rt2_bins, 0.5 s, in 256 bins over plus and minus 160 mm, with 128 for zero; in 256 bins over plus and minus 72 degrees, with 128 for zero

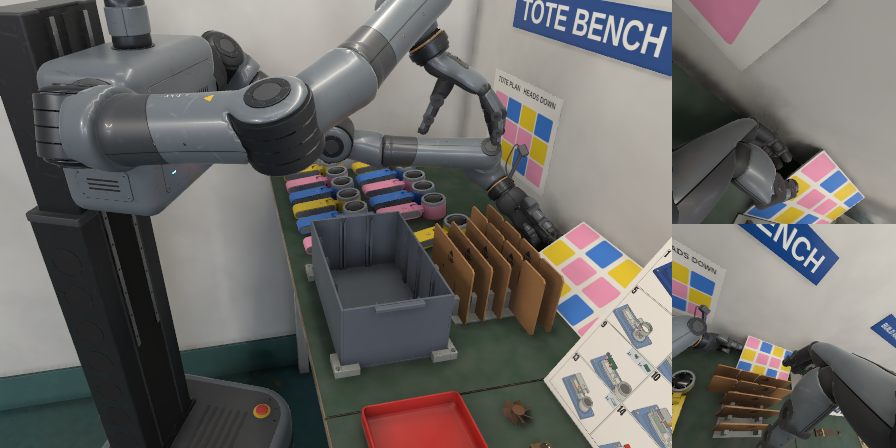R 585 89 1108, 0 0 -100, 100 0 0, 96, tips 17 -13 122, 29 106 124, 6 107 125, -18 107 121. L 807 232 844, 46 -89 -7, -52 -33 78, 24, tips 17 -26 123, 25 -67 124, 6 -67 124, -13 -40 67. Base. Camera 564 -768 1403, -19 84 -50, 98 22 -1

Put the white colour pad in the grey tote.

0 128 128 128 128 128 128 0 128 128 128 128 128 128 128 128 128 128 128 128 137 110 127 128 128 128 213 128 125 128 128 131 128 128 130 128 128 128 127 128 128 128
